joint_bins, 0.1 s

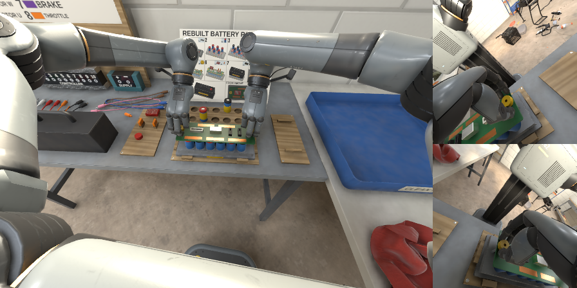R joints 100 39 -91 79 141 -98 -118, 509 -52 105, -1 0 -100, -99 11 1, 15, tips 12 31 123, 25 62 124, 6 64 124, -13 40 60. L joints 101 59 -112 79 -45 101 29, 485 194 106, -1 -1 -100, 100 3 -1, 30, tips 17 -24 124, 26 -70 124, 6 -70 125, -13 -40 67. Torso joints 546. Base. Head 9 52. Camera 125 11 495, 61 10 -78, 16 -99 0

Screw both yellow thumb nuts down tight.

128 128 128 128 128 128 129 1 129 131 126 128 127 128 128 127 127 128 128 127 128 128 128 128 128 128 128 79 128 128 128 128 128 128 128 128 128 128 128 128 128 128 128 128 128 128
